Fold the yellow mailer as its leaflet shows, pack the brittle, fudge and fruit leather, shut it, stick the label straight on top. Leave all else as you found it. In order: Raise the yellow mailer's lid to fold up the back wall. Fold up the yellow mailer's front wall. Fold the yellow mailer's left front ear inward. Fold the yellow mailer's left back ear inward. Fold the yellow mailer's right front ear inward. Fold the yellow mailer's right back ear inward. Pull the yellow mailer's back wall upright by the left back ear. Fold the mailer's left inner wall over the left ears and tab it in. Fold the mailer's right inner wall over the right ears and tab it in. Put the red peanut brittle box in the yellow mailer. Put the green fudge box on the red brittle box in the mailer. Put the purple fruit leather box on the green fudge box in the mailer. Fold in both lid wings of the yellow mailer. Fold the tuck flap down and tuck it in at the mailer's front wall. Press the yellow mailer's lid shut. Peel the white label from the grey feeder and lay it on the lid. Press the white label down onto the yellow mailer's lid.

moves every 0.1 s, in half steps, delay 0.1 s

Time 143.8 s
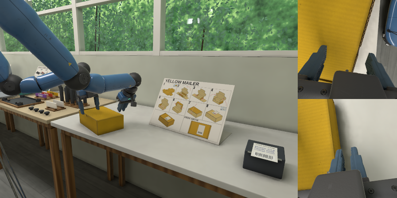C513 R461576515462582544574499567016e434521426 L421574500508599507425511434078e345533461

R514488456517492485500
R514488458515494484500
R514490458515494483500
R514494458515492483500
R514494458515492483500
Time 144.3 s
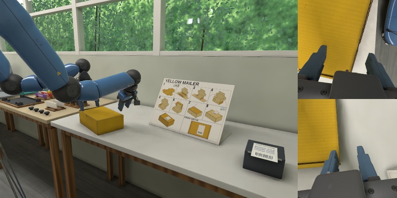C513 R466572503472580553568477570038e428530413 L421572500508599507425511434078e346533462

R514494456518494481500
R521500443522492471500
R523508429525488464500
R524512423528486460500
R525514421528488458500
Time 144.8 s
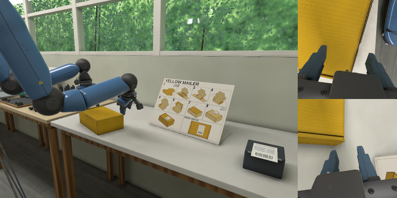C513 R472572488485573566552449568038e419537398 L421572500508599507425511434078e346533462

R525514421526490456500
R524512423524490456500
R524512423523492453500
R524512427522494457500
R514508456513496474500
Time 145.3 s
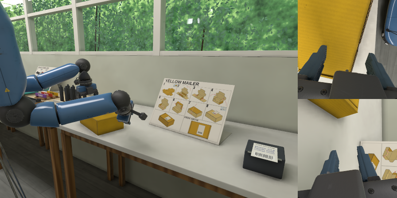C513 R479575466505556583517418555038e403541383 L421572500508599507425511434078e346533462

R505502487
hold
hold
hold
hold
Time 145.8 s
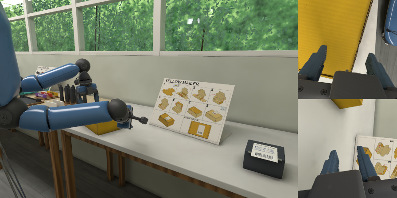C513 R481576460510550586506414550038e400541382 L421572500508599507425511434078e346533462

hold
hold
hold
B501499499
B504496496
